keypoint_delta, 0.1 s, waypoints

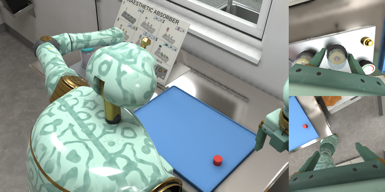R 310 632 491, 0 100 0, 55 0 -84, 110. L -122 934 1200, 0 100 0, 33 0 -94, 68. Base. Camera 993, 0 66 75, 100 0 0

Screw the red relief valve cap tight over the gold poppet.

R501500500497499500500500502 L500480500500501501499501501 B500500500
